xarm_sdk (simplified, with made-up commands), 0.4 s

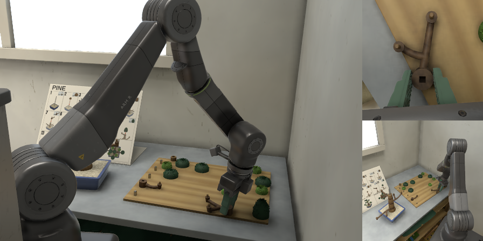R 361 -399 29, 11 17 -98, 84 -54 0, 29. Base. Camera -518 -308 555, 95 5 -29, 6 -100 2
arm.set_servo_cartesian([361.3, -399.1, 28.7, -179.8, -11.6, 57.3])
arm.set_gripper_position(225)
base.move(0.0, 0.0, 0.0)

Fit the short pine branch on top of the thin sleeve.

arm.set_servo_cartesian([361.4, -399.2, 42.8, -179.9, -11.6, 57.3])
arm.set_gripper_position(179)
base.move(-0.1, 0.0, 0.0)
